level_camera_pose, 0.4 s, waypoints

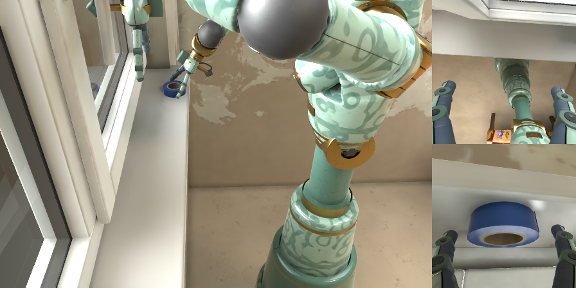R -113 531 964, -57 81 -14, 25 0 -97, 83, tips 0 -49 97, 0 49 97. L -111 260 555, 0 100 0, -4 0 100, 83, tips 0 50 96, 0 -49 97. Camera 547, 0 60 80, 100 0 0
R472633491443581486525500403083t500500500i500500500 L472565389500600500496500600083t500500500i500500500

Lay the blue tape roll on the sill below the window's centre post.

R472633491443581486525500403055t500516500i500484500
